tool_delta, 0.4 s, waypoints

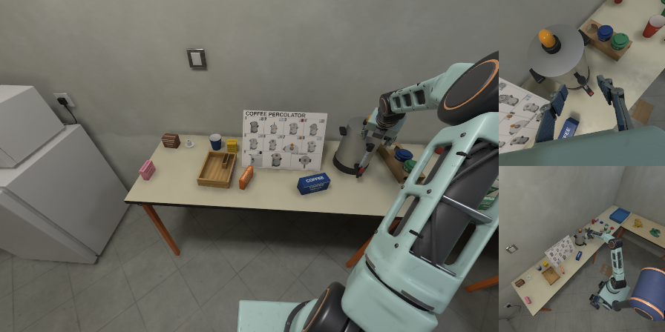R 514 491 646, 36 81 46, 79 0 -62, 71. Base. Camera 770, 0 71 71, 100 0 0

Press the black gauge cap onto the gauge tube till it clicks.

R474500451500500500509 B500500500
